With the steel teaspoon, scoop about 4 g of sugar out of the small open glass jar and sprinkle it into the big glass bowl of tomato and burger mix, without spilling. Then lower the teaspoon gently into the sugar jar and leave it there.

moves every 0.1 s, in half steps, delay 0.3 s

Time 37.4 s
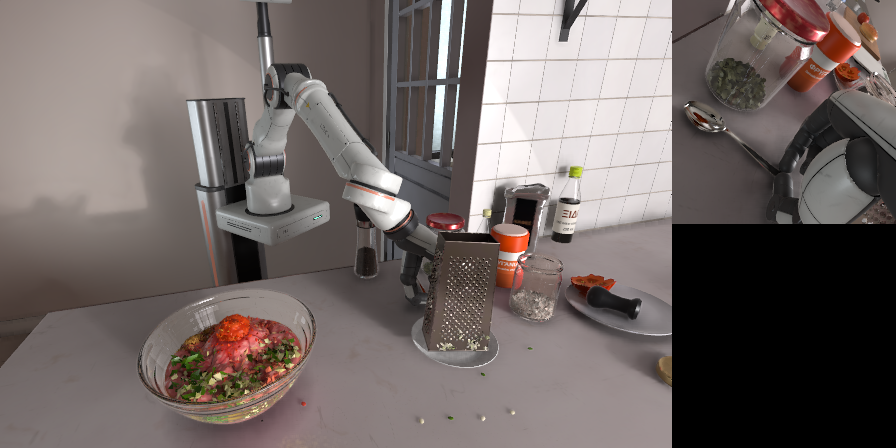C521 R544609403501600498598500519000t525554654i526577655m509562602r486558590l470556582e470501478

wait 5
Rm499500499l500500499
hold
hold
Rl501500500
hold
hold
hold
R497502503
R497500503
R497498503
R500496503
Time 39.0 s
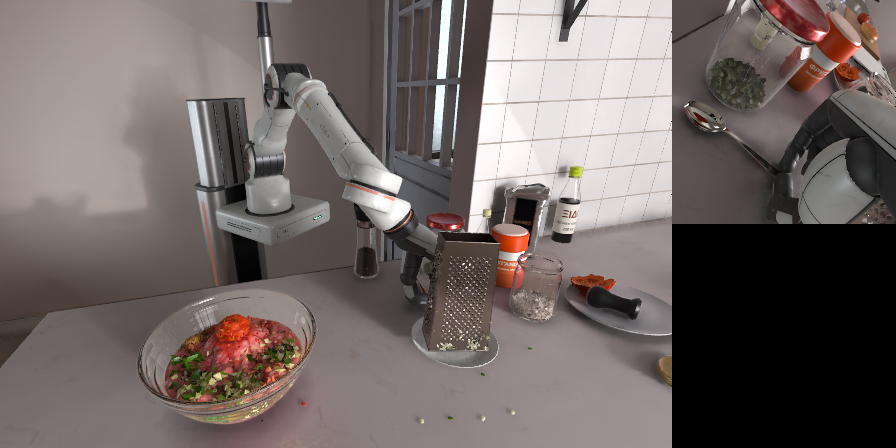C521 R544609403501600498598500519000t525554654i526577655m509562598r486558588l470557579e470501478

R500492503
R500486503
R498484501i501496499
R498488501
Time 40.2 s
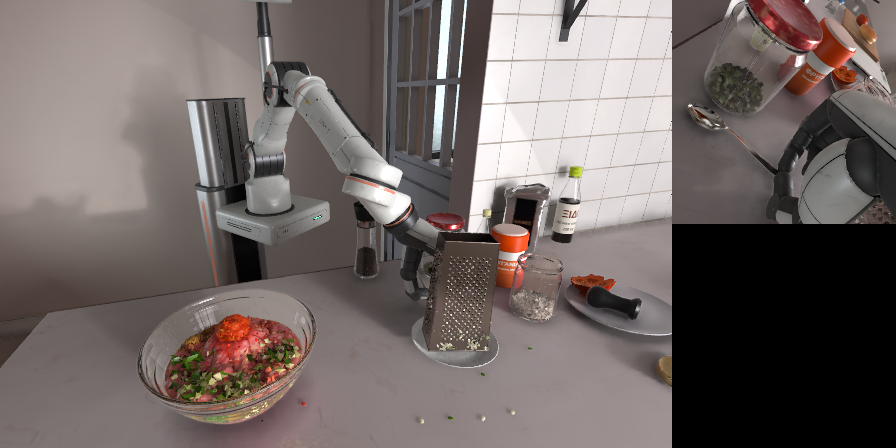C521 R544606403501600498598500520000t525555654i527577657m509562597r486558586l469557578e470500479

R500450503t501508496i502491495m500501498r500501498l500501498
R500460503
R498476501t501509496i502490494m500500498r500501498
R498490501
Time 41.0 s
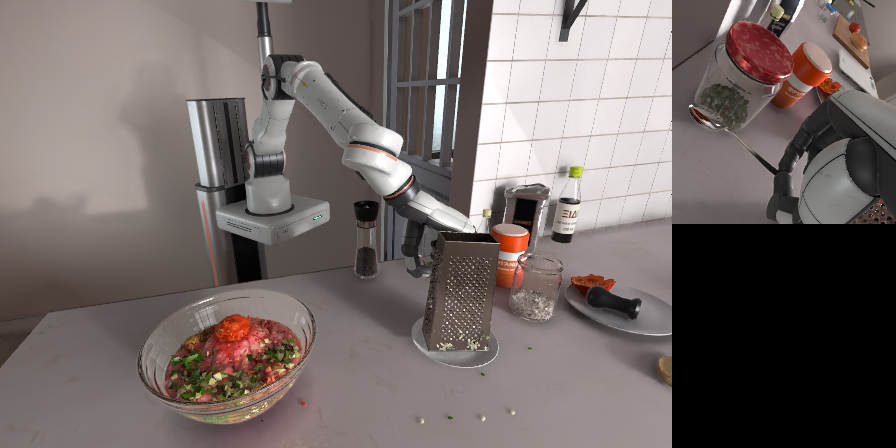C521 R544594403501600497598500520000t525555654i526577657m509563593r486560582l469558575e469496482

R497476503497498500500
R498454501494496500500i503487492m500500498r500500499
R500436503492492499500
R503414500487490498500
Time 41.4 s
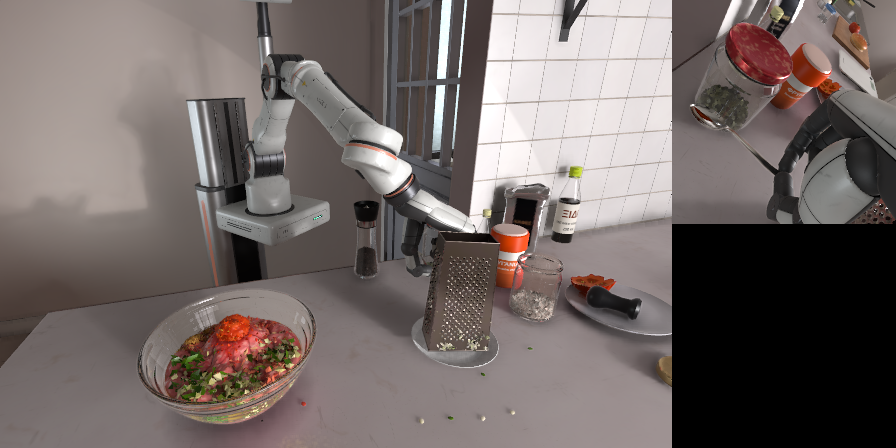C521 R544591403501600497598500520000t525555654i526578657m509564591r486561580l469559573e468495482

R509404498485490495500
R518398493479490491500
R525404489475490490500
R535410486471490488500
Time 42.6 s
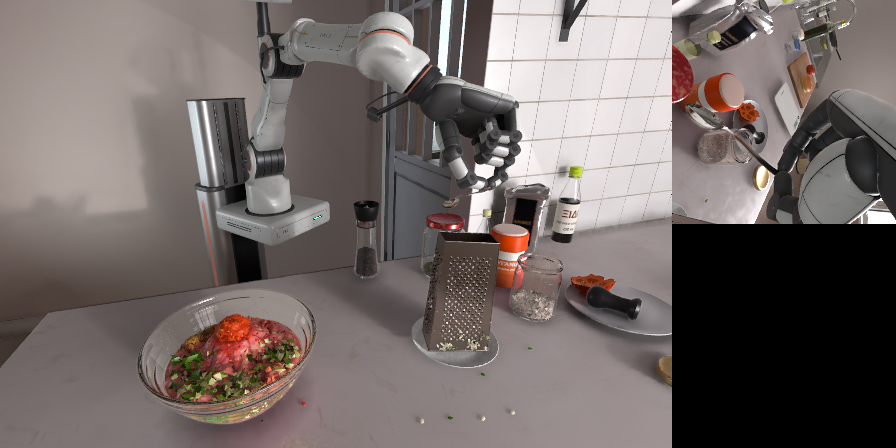C521 R565545392525582448592496538000t525555654i527578657m509564589r486561580l469559573e466482497

R546488489467490483500
R547494491468490485500
R546500492467490486500
R544508493467488486500i502486491
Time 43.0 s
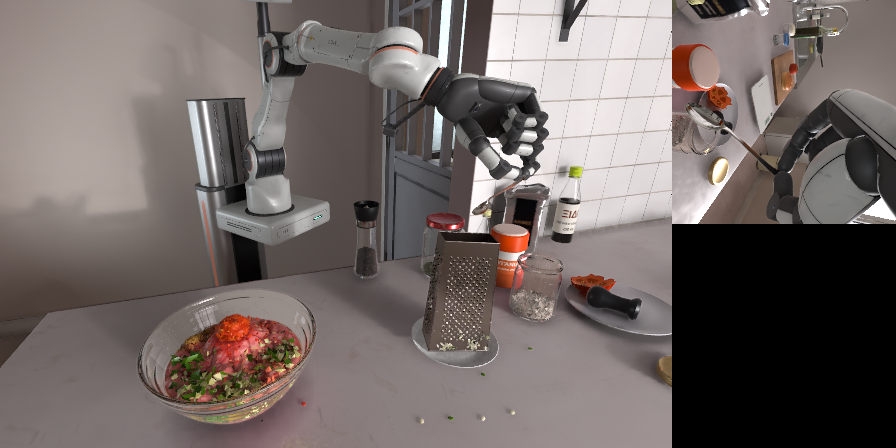C521 R577540388536564432589497545000t525556654i527577657m509564589r486561580l469559573e467482499

R542512493470488486500
R534516494474488488500
R527516495475490490500
R519514497482492492500
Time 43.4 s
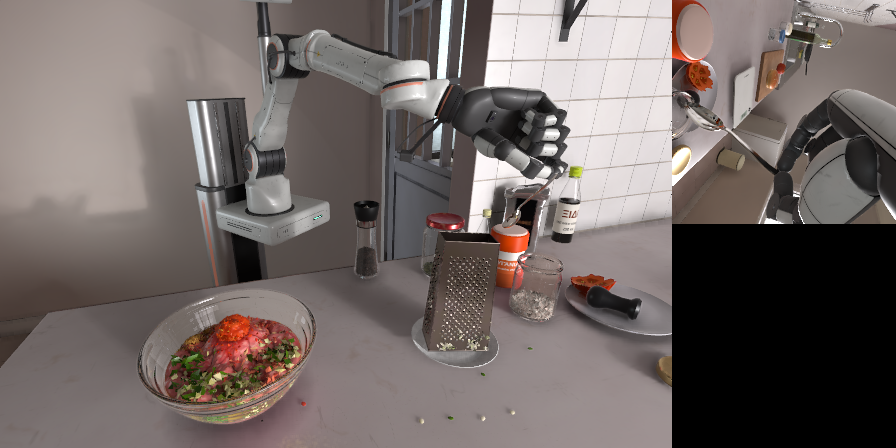C521 R588540385547542423585499552000t525555654i529577657m509564589r486561580l469559573e471484498

R510508499490496495500t501510496i500486490
R503502500495498497500
hold
Rt501511494i502492496
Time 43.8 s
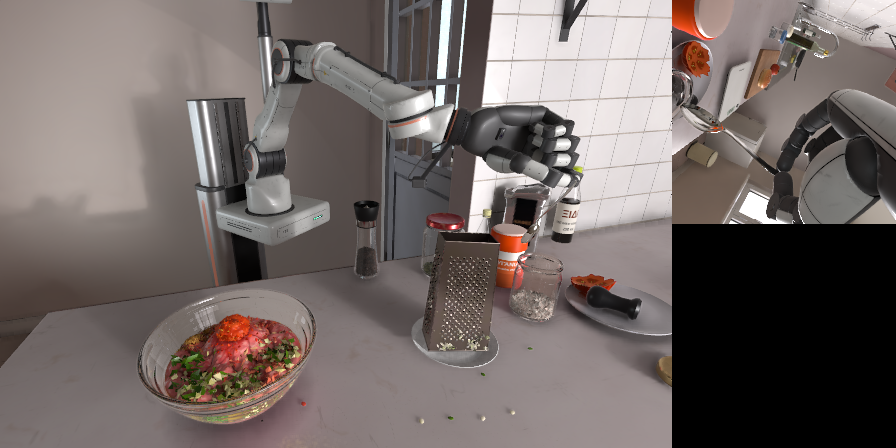C521 R593542384553529421583502556000t525555654i526577657m509564589r486561580l469559573e473487495

Rt501509495i501495498m500500502
Rt500506496i500498499m500499504r500499502l501499502
R502502499502496499500t500504497i500499500m500499506r500499504l501498504
R507506496503492497500m500499506r500498505l501498504
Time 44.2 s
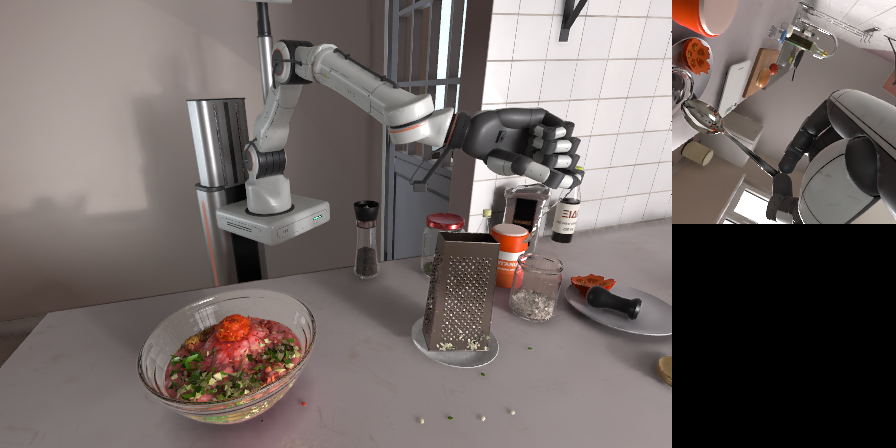C521 R593542384554528421582502557000t525554656i527575655m509564589r486561580l469559573e473487495

R515518490505488493500m500499505r500499504l501499504
R521526487505484490500
R518536490504482489500
R513538497502482487500m500500502r500499501
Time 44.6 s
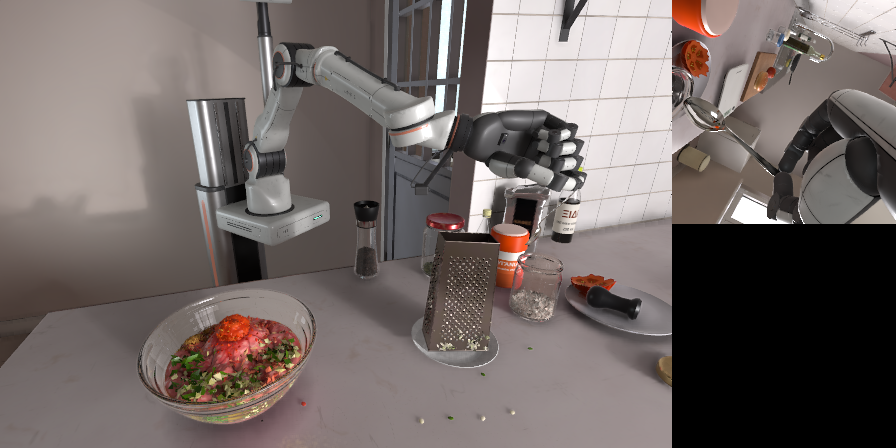C521 R595544383559528424579499561000t525555655i527576656m509562596r486559585l469557577e475490492

R504542502500484487500
R497544505497486487500
R494544508495488485500
R492542509495490485500
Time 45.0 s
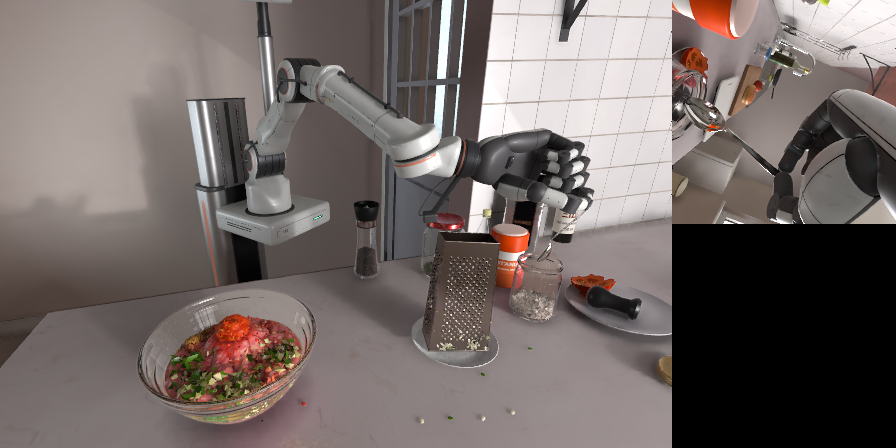C521 R599553382570524433571491570000t525555655i527576656m509561599r486558587l470557579e477500483

R489542509495490488500
R489538509495490488500
R488534508495492488500
R490532506496494490500
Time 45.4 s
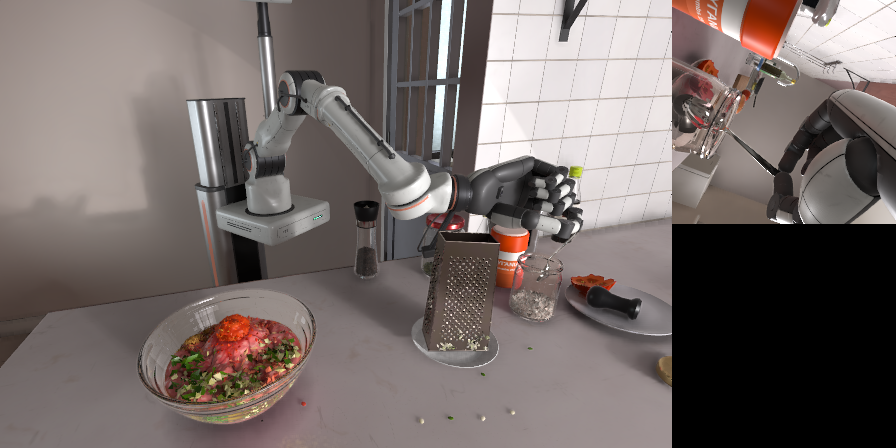C521 R598562384577515438564487576000t525555655i527576656m509561599r486558587l470557579e478506478

R491528505498494491500
R491524505498494491500
R490520504499496496500
R490514501502496499500
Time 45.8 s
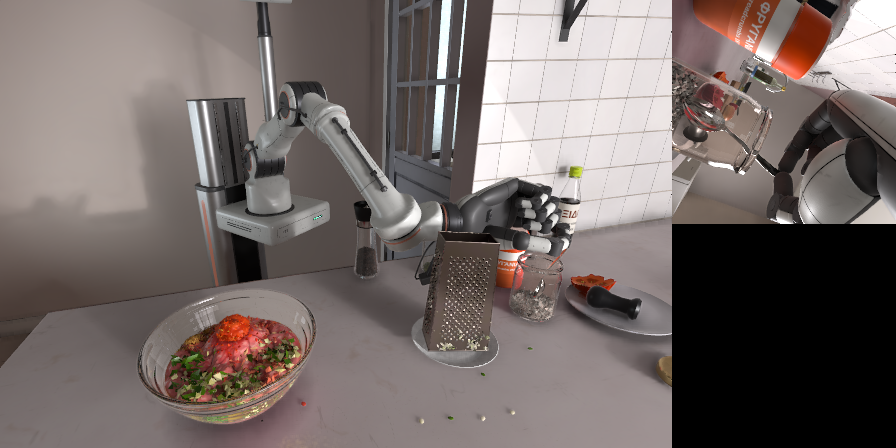C521 R596569385581507442559484579000t525555655i527576656m509561599r486558587l470557579e479513474

R492508499504498505500
R493504498506498510500
R497498500506498513500
R500498500505500515500
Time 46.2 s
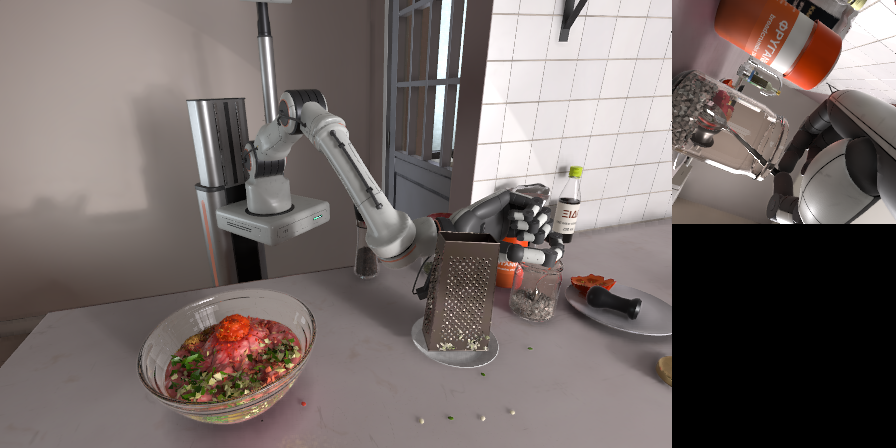C521 R594573385582507444557483581000t525555655i527576656m509561599r486558587l470557579e478516472

R501500502503500516500
R503500503502498517500
R503498503500500518500i500497499r500500501l501499501
R507496505500502518500
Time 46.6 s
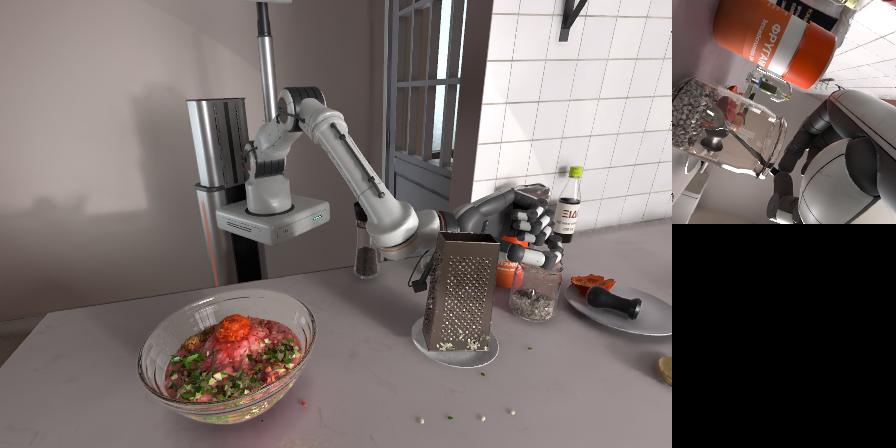C521 R594574385582518445557486581000t525555655i527576656m509561599r486558587l470557579e478514473

R511496506500504518500
R512496505500506521500
R511492504500510518500
R510488502500514516500
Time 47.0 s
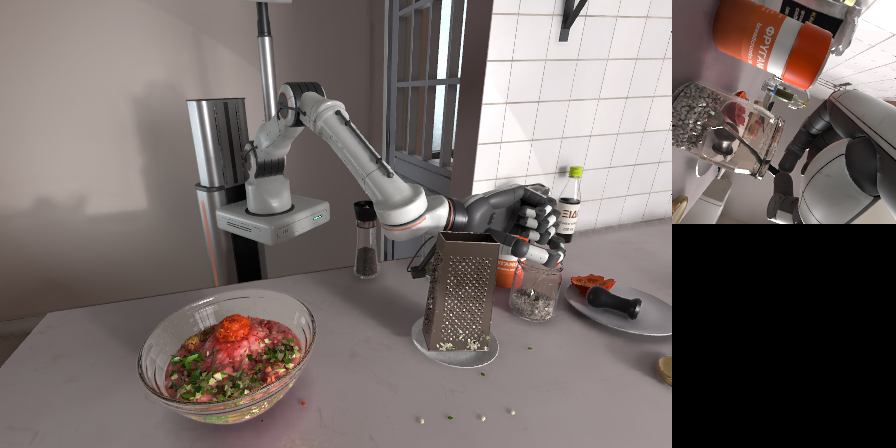C521 R596575385578529445559494580000t524555655i526576656m509561599r486558588l470556580e478511475

R508490501502516514500
R507488499502518514500
R509490498503520513500
R509488495503522513500
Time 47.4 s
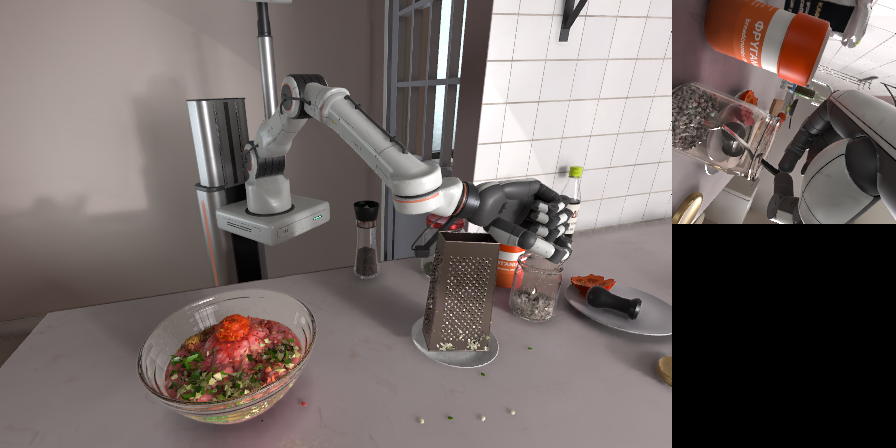C521 R598574385569538438567501575000t524555654i526577656m509561599r486558588l470556580e480506480

R506490492505524515500
R505486490506526513500
R505488488508526512500
R504490486509526511500
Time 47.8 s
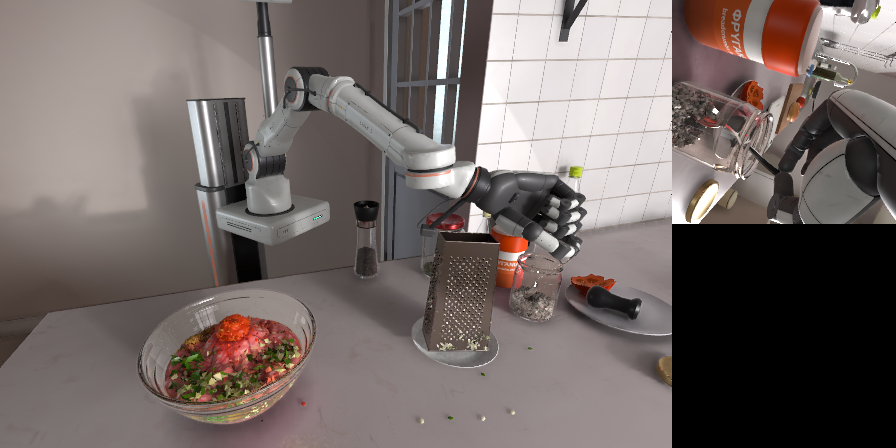C521 R599573383554547430577507563000t524555654i526577656m509561599r486558588l470556580e482502484

R503492485512528511500
R501490483513528509500
R500492482512526508500
R499494480514524507500
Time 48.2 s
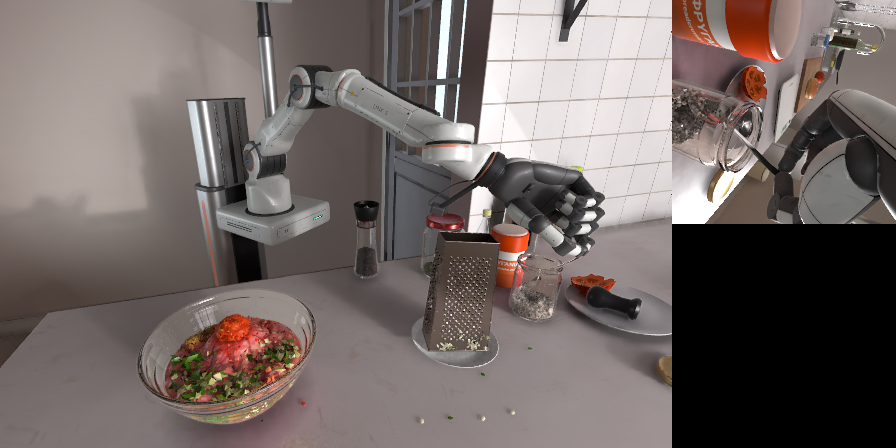C521 R599572379534557425587510548000t524555654i526577656m509561599r486558588l470556580e485502487

R496496480517524507500
R492498478518524506500t501503499i501496497
R488498476518526503500
R482498476518528500500
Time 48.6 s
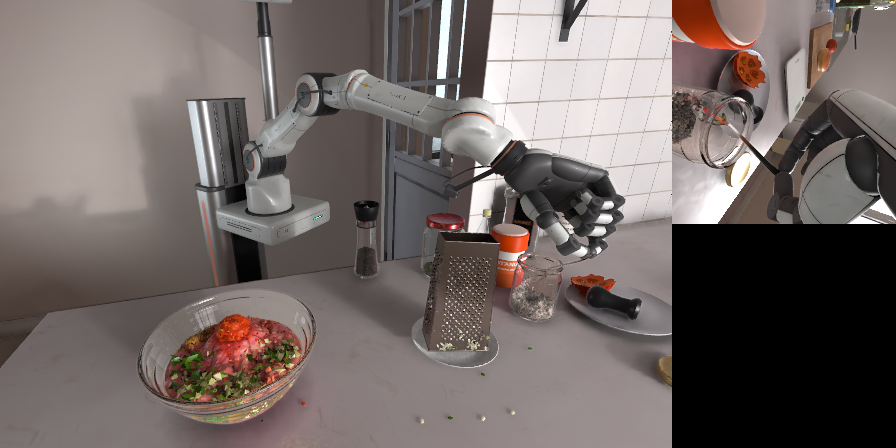C521 R598572375517567428594511532000t524555654i526577656m509561599r486558588l470556580e489508485

R476496478516528497500
R472496479513528494500m500501499r500501499
R470494481512530490500l500501499
R470496484512528490500
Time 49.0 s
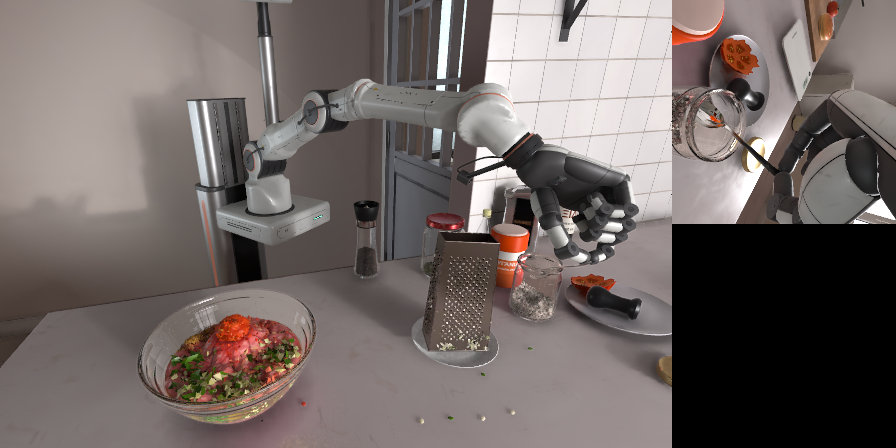C521 R594573370502577436599509514000t525555655i527576656m509562599r486558588l470556580e492517481

R471498488512526490500
R472502489515526490500m500500501
R471504491518526490500r499500501l501500501
R471508491518524490500t500503499
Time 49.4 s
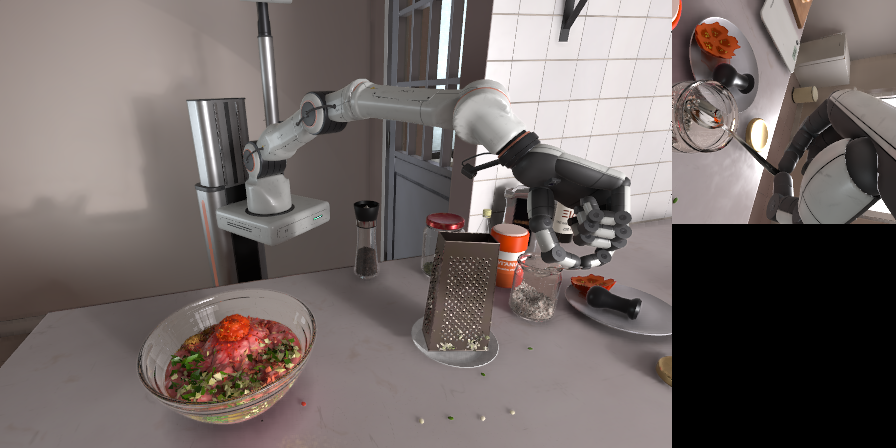C521 R587573367495583444600501493000t525555655i527576656m509562598r486559587l470557579e490516480

R474506494518522490500
R475506498518522490500
R473504502519524491500
R474502504519524491500
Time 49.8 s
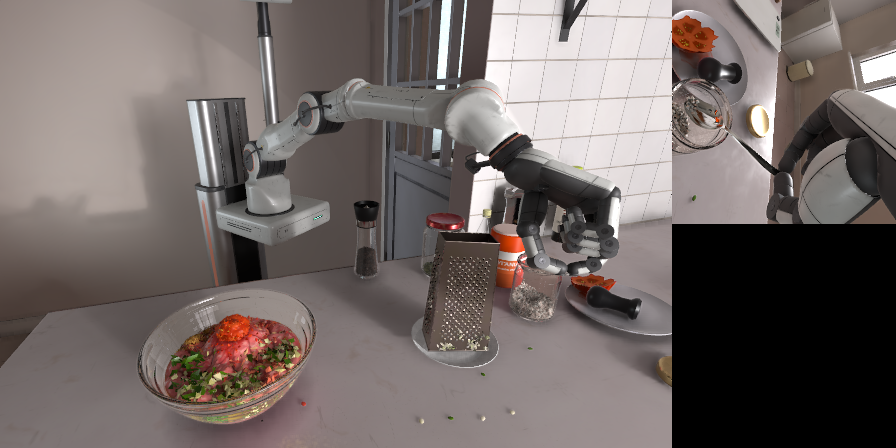C521 R582575365493590457597496474000t525555655i527576656m509562599r486559588l470557580e489517479

R477498507519522491500
R479496510518522493500t501505498i501495498m500500499r500500499l500500499
R482494510513518497500
R488496508510512499500t501506497i501494497m500500498r500500498l500500498
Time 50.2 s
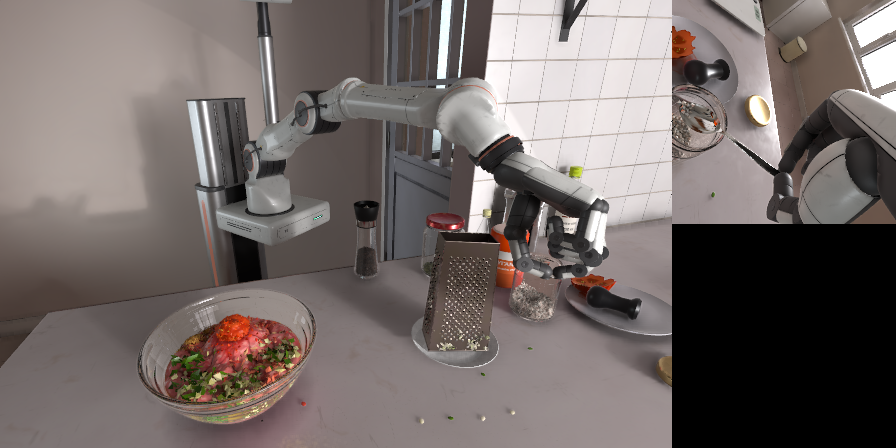C521 R576576366493596472590494457000t524555655i527576655m509562599r486559588l470557580e487516478

hold
R497498503t501507497m500500498r500501498l501500498
hold
Rt501508496i501493496m500500498r500501498l501501498
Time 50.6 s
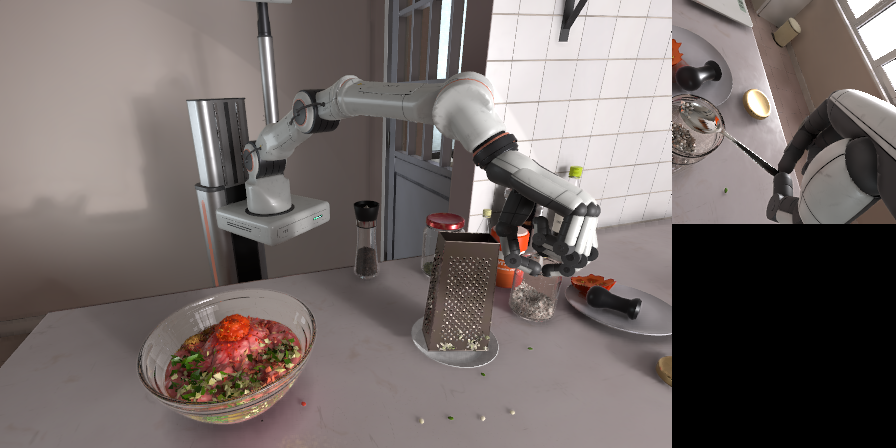C521 R574576368492598481585496448000t525555655i527576656m509562597r486558586l469557578e486516477

hold
hold
R497498503t502509495i502492495m500501498r500500498l500500499
hold
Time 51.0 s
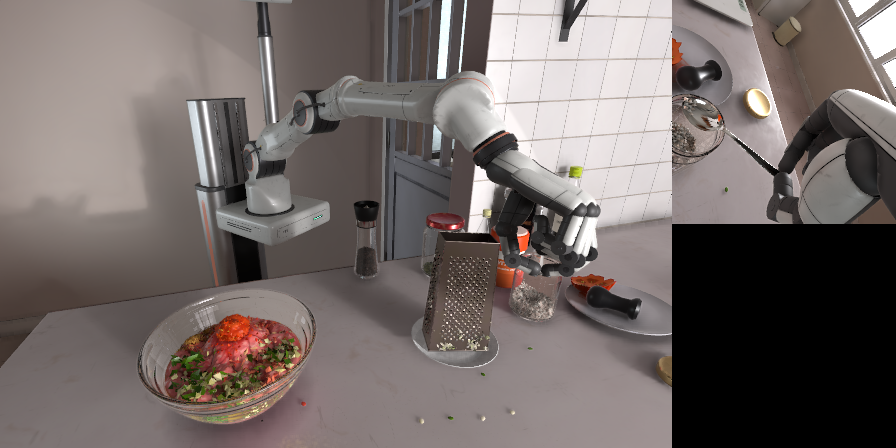C521 R574576368492598480585497448000t525555655i526576656m510562595r486559584l470558576e486516477

hold
hold
Rt501506497i501494497
Rt500503499i500497499m500499501r500500501l501500501
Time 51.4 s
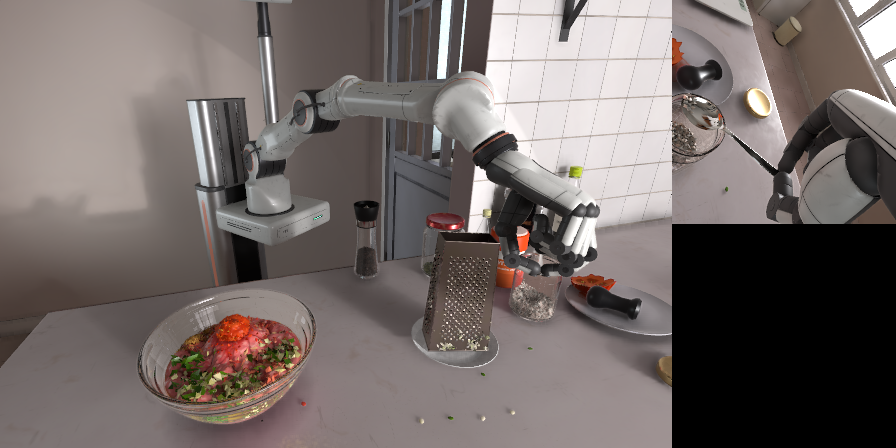C521 R574576368492598480585497448000t525555655i527575655m510563593r486559582l469558575e486516477

Rm500499503r500500503l501499502
Rm499499504r500499504l501499503
hold
Rt501504498m500500503r500500502l500500502
